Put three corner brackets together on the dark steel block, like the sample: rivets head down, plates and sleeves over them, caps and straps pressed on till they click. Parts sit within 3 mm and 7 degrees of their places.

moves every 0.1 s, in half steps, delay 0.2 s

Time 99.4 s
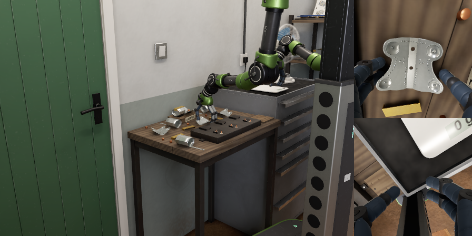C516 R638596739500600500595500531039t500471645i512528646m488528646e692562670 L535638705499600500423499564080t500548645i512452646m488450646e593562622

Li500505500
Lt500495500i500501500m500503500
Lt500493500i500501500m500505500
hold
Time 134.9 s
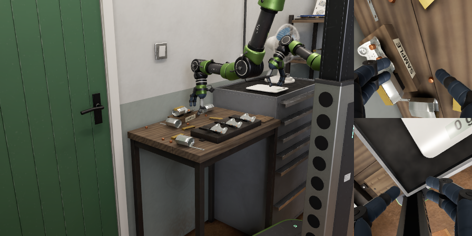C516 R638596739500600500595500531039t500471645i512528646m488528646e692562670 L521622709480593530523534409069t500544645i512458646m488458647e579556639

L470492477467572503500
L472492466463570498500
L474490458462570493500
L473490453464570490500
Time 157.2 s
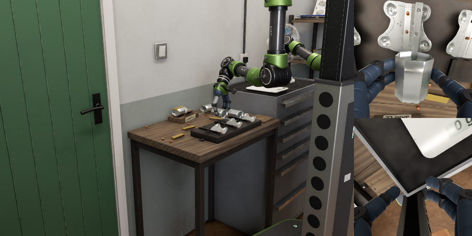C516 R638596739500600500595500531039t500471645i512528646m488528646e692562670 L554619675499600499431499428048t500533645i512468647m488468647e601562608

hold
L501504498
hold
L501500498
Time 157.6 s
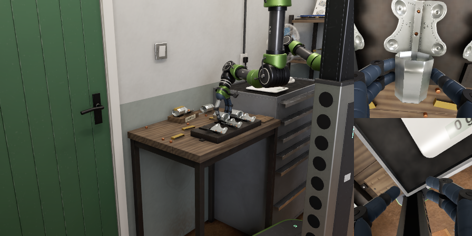C516 R638596739500600500595500531039t500471645i512528646m488528646e692562670 L555623675499600500431499428048t500533645i512468647m488468647e600562609

hold
L501504498
L502508497501500498500
L502514497
L502516497
L503514499
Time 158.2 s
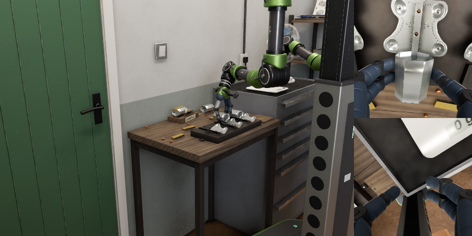C516 R638596739500600500595500531039t500471645i512528646m488528646e692562670 L555624675500600500431500428048t500533645i512468647m488468647e600562608

L503512499
hold
L501504498
hold
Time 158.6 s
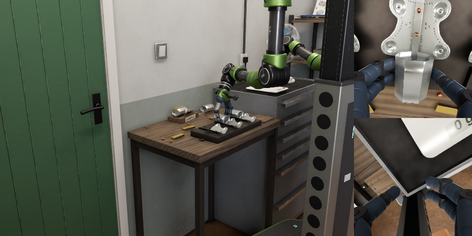C516 R638596739500600500595500531039t500471645i512528646m488528646e692562670 L556627675500600500431500428048t500533645i512468647m488468647e600562609

hold
L501500498
hold
hold
L501500498
L501498498
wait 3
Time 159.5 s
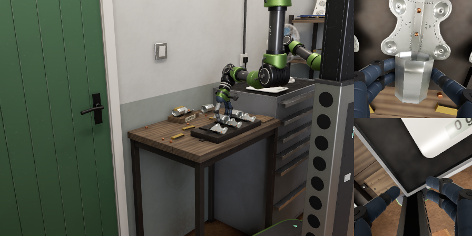C516 R638596739500600500595500531039t500471645i512528646m488528646e692562670 L556627675500600500431500428048t500533645i512468647m488468647e600562609

R501494498500502500500 Lt500491498i500508498
R501472498500510500500 L501500498t500496499i500504499m500504499
R501444498500520500500 L501498498t500501500i500499500m500499500
R501424498500530500500 L501494498t500501500i500498500m500498500
R499416497500534500500 L501484498t500502500i500497500m500497500
R499422497500532500500 L500466500t500503500i500496500m500496500
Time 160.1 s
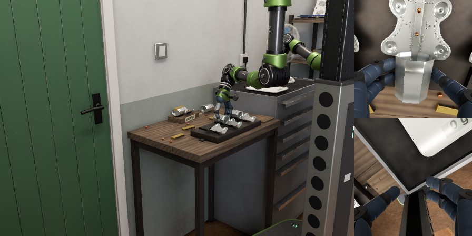C516 R638590739500600500597500524039t500471645i512528646m488528646e692562671 L556627676500600500431500428051t500535645i512467647m488467647e600562609

R499434497500524500500 L500446504502504501500t500509500i500491500m500492500
R501458498500516500500 L496430526502518501500i500493500
L492426551500536500500
L485440592500556500500t500502501
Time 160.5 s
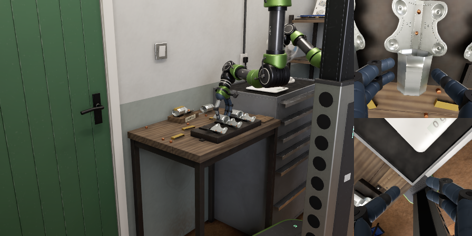C516 R638578739500600500600500507039t500471645i512528646m488528646e691562673 L555621676500600501430501429062t500540645i512461647m488461647e600562609

L481458625500570500500
L479474644500578500500
L476482652500580500500
L476486652500580500500
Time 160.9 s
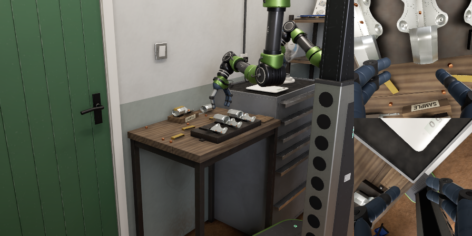C516 R638576739500600500600500505039t500471645i512528646m488528646e691562673 L553611692501600500410501456069t500544646i512458647m488458647e596562621

R502498497 L476486652502580501500
L476486652502580501500
L475486654503580502500
L475488651504580500500
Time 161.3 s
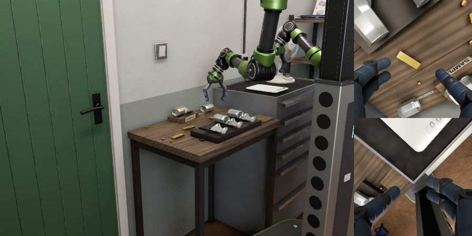C516 R638576739500600500600500505039t500471645i512528646m488528646e691562673 L548609719501600499400501502068t500544646i512458647m488458647e591558639

L476488645503576499500
L478488630503570499500
L482490616503560499500
L484492594504546500500
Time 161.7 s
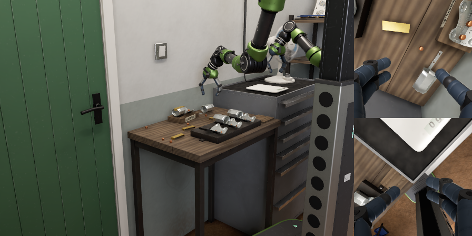C516 R638576739500600500600500505039t500471645i512528646m488528646e691562673 L544607745500600499412501547068t500544646i512458647m488458647e585550657

L488492573504534500500
L493494542503520499500
L497496520
hold
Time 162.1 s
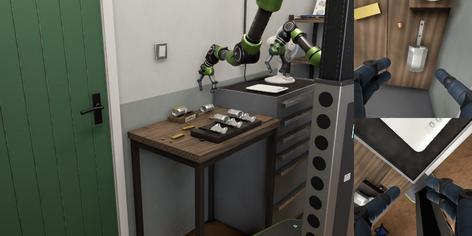C516 R638576739500600500600500505039t500471645i512528646m488528646e691562673 L541606761500600500427500569068t500544646i512458647m488458647e581542668

hold
hold
L499500497
R501508498e498510503 L499508497e499508502
R501524498e499526502 L499524497e499524502
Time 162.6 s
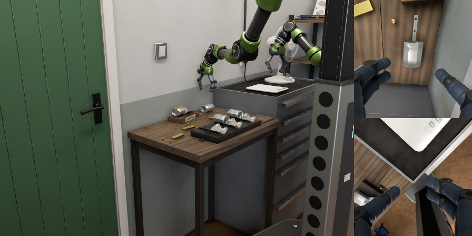C516 R638576739500600500600500505039t500471645i512528646m488528646e691562673 L541605763500600500429500570068t500544646i512458647m488458647e580542668

R499542497e499542502 L501542498e499540502
R499558497e501550498 L501556498e498548503
R499564497e502552497 L501562498e498550503
R501560498e501552498 L501558498e498550503
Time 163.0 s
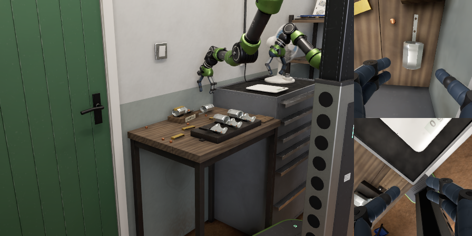C516 R638581739500600500600500505039t500471645i512528646m488528646e691568673 L541611763500600500429500570068t500544646i512458647m488458647e580547668

R501552498e499552502 L499554497e499550502
R501548498e498552503 L499548497e499550502
R499540497e496552507 L499540497e500552500
R499524497e495540509 L501524498e500540500
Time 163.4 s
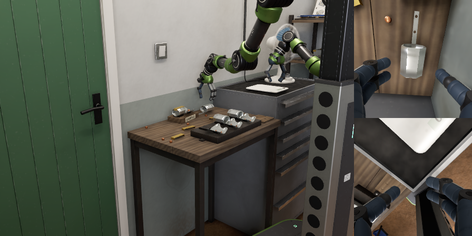C516 R638592739500600500600500505039t500471645i512528646m488528646e691577672 L541621763500600500429500570068t500544646i512458647m488458647e580556669

hold
L501500498
R502500497
hold
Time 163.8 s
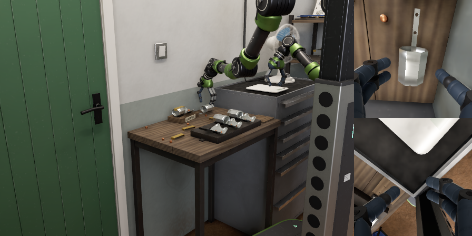C516 R638596739500600500600500505039t500471645i512528646m488528646e691582673 L541625763500600500429500570068t500544646i512458647m488458647e580561668

hold
hold
L500512496
L502524497
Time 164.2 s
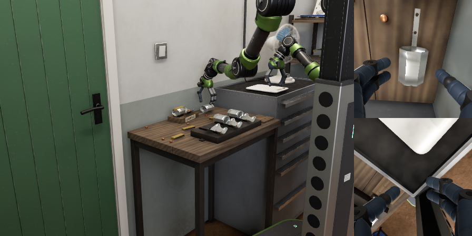C516 R638596739500600500600500505039t500471645i512528646m488528646e691582673 L541625763500600500429500570068t500544646i512458647m488458647e580561668

L502534497
L502534497
L501532498
L499526497
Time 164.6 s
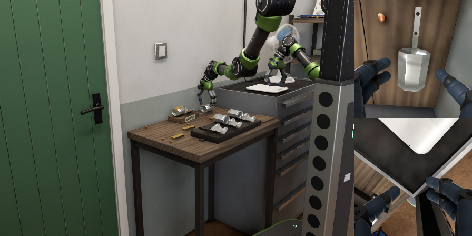C516 R638596739500600500600500505039t500471645i512528646m488528646e691582673 L541630763500600500429500570068t500544646i512458647m488458647e580561669

L499520497
L499514497
hold
hold
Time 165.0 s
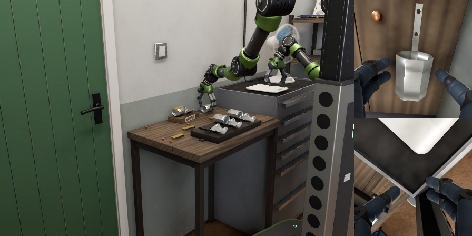C516 R638596739500600500600500505039t500471645i512528646m488528646e691582673 L541634763500600500429500570068t500544646i512458647m488458647e580560670

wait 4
L500498496
hold
hold
hold
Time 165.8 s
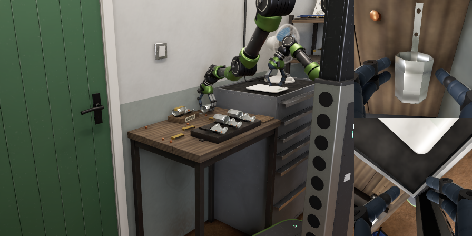C516 R638596739500600500600500505039t500471645i512528646m488528646e691582673 L541635762500600500429500570068t500544646i512458647m488458647e580560670

Lt500496500i500504500m500504500
Li500505500m500505500
Lt500496500i500505500m500505500
Lt500495500i500505500m500505500
Lt500495500i500505500m500505500
Lt500495500i500505500m500505500
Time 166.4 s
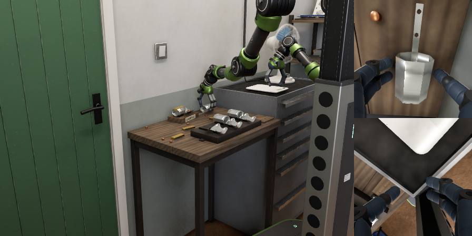C516 R638596739500600500600500505039t500471645i512528646m488528646e691582673 L541635762500600500429500570060t500540646i512463647m488463647e580560669

Lt500494500i500505500m500505500
Lt500494500i500505500m500505500
Lt500499500i500501500m500501500
Lt500496498i500503499m500503499
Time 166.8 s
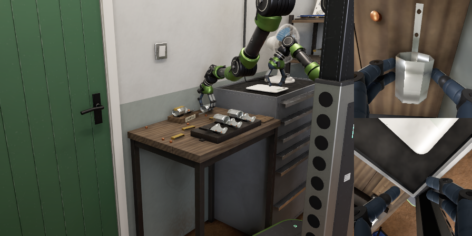C516 R638596739500600500600500505039t500471645i512528646m488528646e691582673 L541635762500600500429500570050t500534646i512467647m488467647e580560670

Lt500492498i500506499m500506499
Lt500489497i500508498m500508498
hold
Lt500490498i500509498m500509498
hold
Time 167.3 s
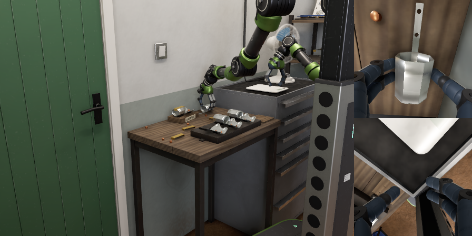C516 R638596739500600500600500505039t500471645i512528646m488528646e691582673 L541635762500600500429500570048t500533645i512468646m488468646e580560670

hold
L502496497
L502492497
L501484498
L501476498
L501458498502496501500
L501438494500490500500
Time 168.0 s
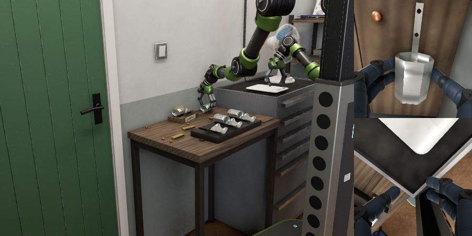C516 R638596739500600500600500505039t500471645i512528646m488528646e691582673 L541633762500600500429500570048t500533645i512468646m488468646e580561669

L498416480500476500500
L497406456500462500500
L494418414500452500500
L492440375500444500500
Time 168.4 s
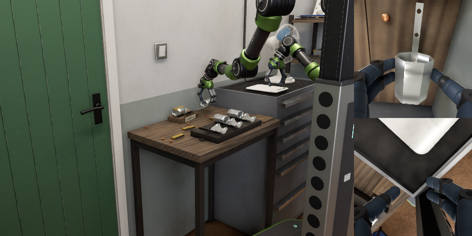C516 R638596739500600500600500505039t500471645i512528646m488528646e691582673 L541623761500600500423500564048t500533645i512468646m488468646e581563666

L490466345498442499500
L489482336498440499500
L490494334498440499500
L490498334497438501500
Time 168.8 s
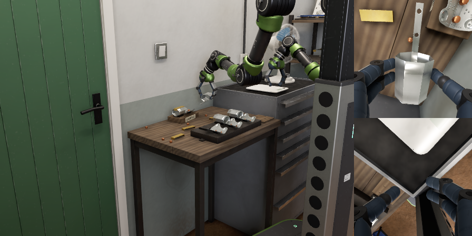C516 R638596739500600500600500505039t500471645i512528646m488528646e691582673 L540613740500600501407500536048t500533645i512468646m488468646e585573650

L490500334497438501500
L488500333497438501500
L488502333498440499500
L489502331498440499500
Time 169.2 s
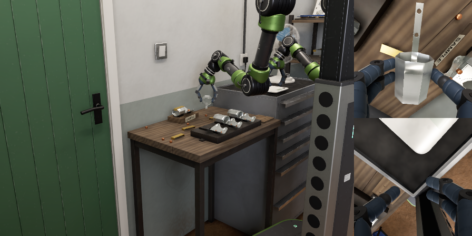C516 R638596739500600500600500505039t500471645i512528646m488528646e691582673 L538612712500600501400500501048t500533645i512468646m488468646e590579633

L491502332498440499500
L490502334497440501500
L491506337497440501500
L491510344497442501500
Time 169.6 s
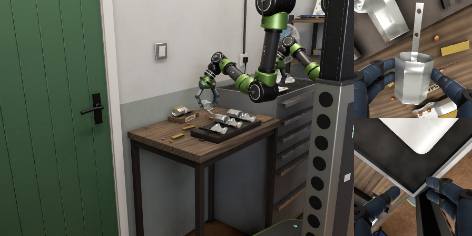C516 R638596739500600500600500505039t500471645i512528646m488528646e691582673 L536612684500600501406501466048t500533645i512468646m488468646e596582617

L492522361498448499500
L495536386498454499500
L498550428498466499500
L499558464497478501500
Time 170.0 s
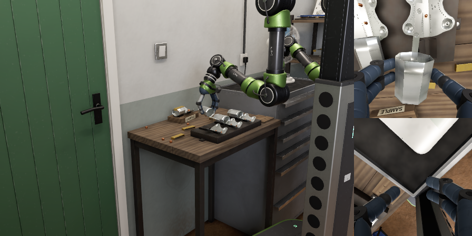C516 R638596739500600500600500505039t500471645i512528646m488528646e691582673 L535615659500600501422501437048t500533645i512468646m488468646e604582606

L500544488
hold
L501506498500498500500
hold
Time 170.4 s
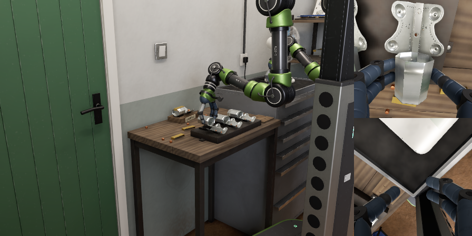C516 R638596739500600500600500505039t500471645i512528646m488528646e691582673 L534623652500600500431500428048t500533645i512468646m488468646e607581604

hold
hold
hold
hold
L502500501
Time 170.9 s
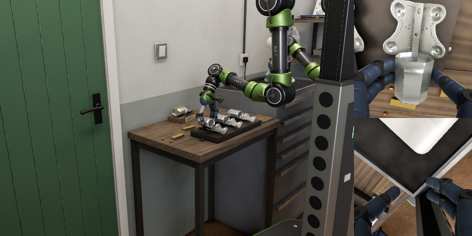C516 R638596739500600500600500505039t500471645i512528646m488528646e691582673 L534624652500600500431500427048t500533645i512468646m488468646e606581605

hold
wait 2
L501504498
L502510501
L503514499
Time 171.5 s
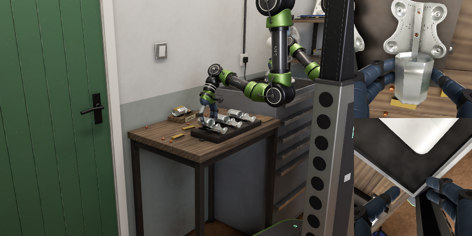C516 R638596739500600500600500505039t500471645i512528646m488528646e691582673 L534624652500600500431500427048t500533645i512468646m488468646e606581605

L503512499
L501510498
L501508498499500502500
hold
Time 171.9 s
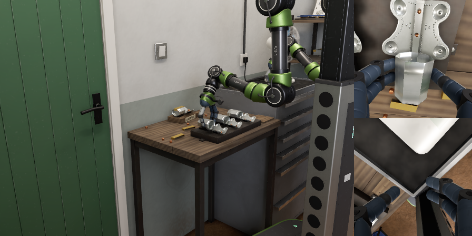C516 R638596739500600500600500505039t500471645i512528646m488528646e691582673 L534626653500600500431500428048t500533645i512468646m488468646e607581604

hold
hold
Lt500493499i500507499m500507499
Lt500498500i500502500m500502500
Lt500501500i500499500m500499500
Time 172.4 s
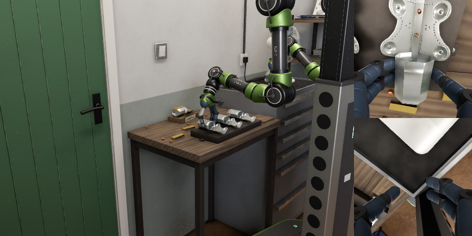C516 R638596739500600500600500505039t500471645i512528646m488528646e691582673 L534627653500600500431499427048t500533645i512468646m488468646e607581604

Lt500502500i500498500m500498500
Lt500503500i500497500m500496500
Lt500504500i500496500m500496500
Lt500507500i500493500m500493500
Lt500505500
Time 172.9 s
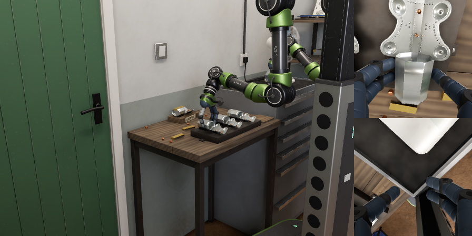C516 R638596739500600500600500505039t500471645i512528646m488528646e691582673 L534627653500600500431499427054t500536645i512466647m488465647e607581604

hold
hold
hold
L501492498
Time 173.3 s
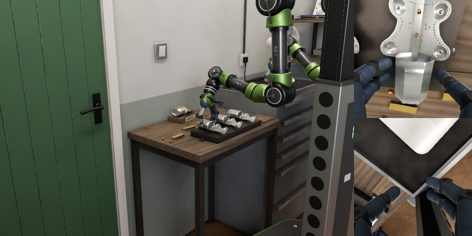C516 R638596739500600500600500505039t500471645i512528646m488528646e691582673 L534627653500600500431499427065t500542645i512459647m488459647e607581604

L501482498
L501470498
L501462498
L501458498
L501460498
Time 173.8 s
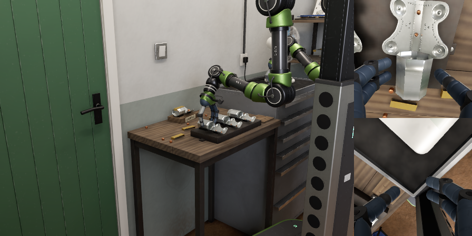C516 R638596739500600500600500505039t500471645i512528646m488528646e691582673 L534624653500600500431499427065t500542645i512459647m488459647e606581605

L501472498
hold
L501494498
hold
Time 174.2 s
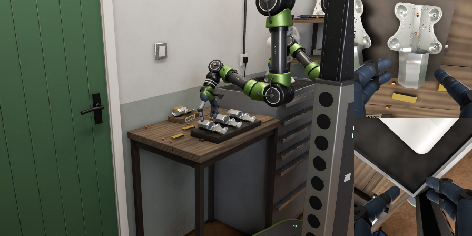C516 R638596739500600500600500505039t500471645i512528646m488528646e691582673 L534618653500600500431499428065t500542645i512459647m488459647e606582605

hold
hold
L476492509502504501500t500492500i500508500m500508500
L448486520502508501500t500488500i500512500m500512500
L413484533502512501500t500488500i500512500m500512500
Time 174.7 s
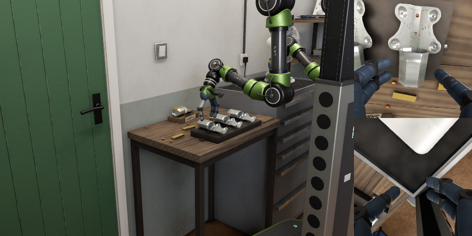C516 R638596739500600500600500505039t500471645i512528646m488528646e691582673 L534618653500600500431499428065t500541645i512459647m488459647e605582606

L392488541503516499500t500488500i500512500m500512500
L376492548504518500500t500488500i500512500m500512500
L369494548503520502500t500489500i500512500m500512500
L366496549503520502500t500497499i500503499m500503499
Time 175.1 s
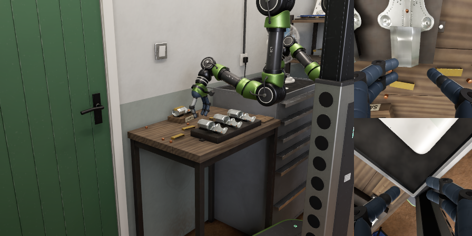C516 R638596739500600500600500505039t500471645i512528646m488528646e691582673 L519616659500600501426501433037t500527645i512473647m488473647e593582617

L363496550503522502500t500498500i500503500m500503500
L364498552503522502500t500498500i500502500m500502500
L364500552503520502500t500494499i500505499m500505499
L365506555505520503500t500499500i500501500m500501500
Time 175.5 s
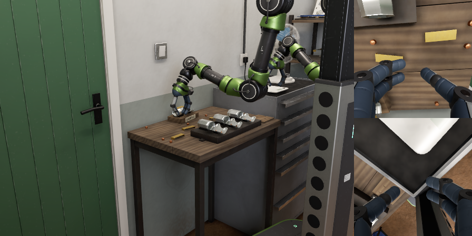C516 R638596739500600500600500505039t500471645i512528646m488528646e691582673 L496615667500600503418502443023t500520645i512480646m488480646e576578628

L368512554505520503500t500496499i500503499m500503499
L375526557505520503500t500501501i500499501m500499501
L389538554503520502500t500498500i500502500m500502500
L415554551503518502500t500502501i500500501m500500501
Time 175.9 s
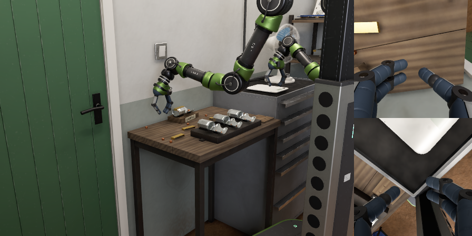C516 R638596739500600500600500505039t500471645i512528646m488528646e691582673 L472617677500600505412502453016t500516645i512483646m488483646e558569638

L440564543503514502500t500501500
L463564533503510502500
L479556522
L492538514502504501500
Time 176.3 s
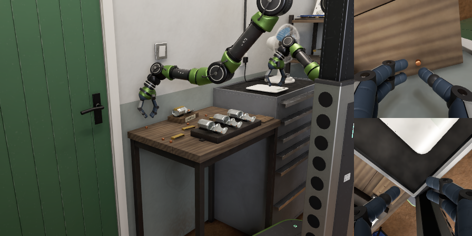C516 R638596739500600500600500505039t500471645i512528646m488528646e691582673 L457626685501600506408503462017t500517645i512484647m488483647e546559644

hold
hold
hold
hold
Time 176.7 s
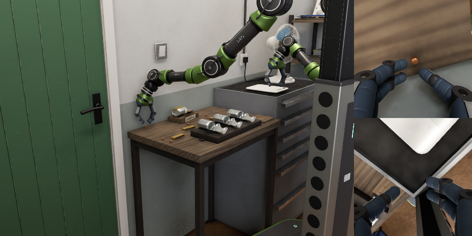C516 R638596739500600500600500505039t500471645i512528646m488528646e691582673 L455633687501600507407503464017t500518645i512483647m488483647e543556646

hold
hold
L504496498
hold
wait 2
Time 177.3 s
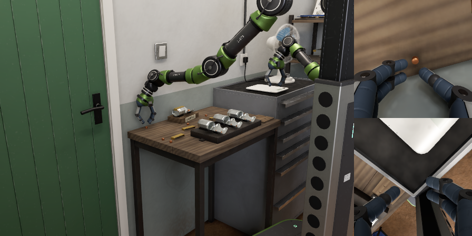C516 R638596739500600500600500505039t500471645i512528646m488528646e691582673 L455633687501600507407503464017t500518645i512483647m488483647e543556646

L501510498
L501522498
L499528497
L501526498
L501518498501500503500
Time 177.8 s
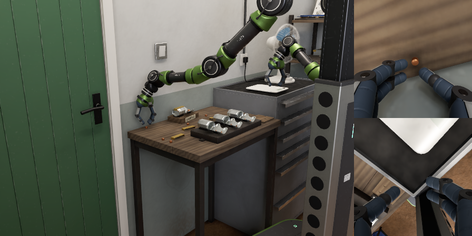C516 R638596739500600500600500505039t500471645i512528646m488528646e691582673 L455635687501600507407503464017t500518645i512483647m488483647e542555647

L503512499
L504506498
hold
hold
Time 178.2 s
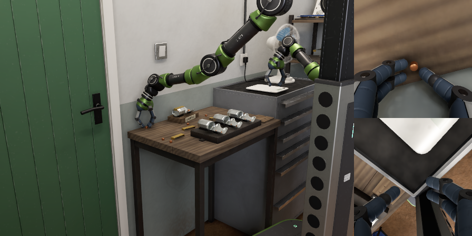C516 R638596739500600500600500505039t500471645i512528646m488528646e691582673 L455638687500600507407502464017t500518645i512484647m488483647e542554647

hold
Lt500496500i500505500m500506500
hold
hold
Lt500499500i500502499m500502499
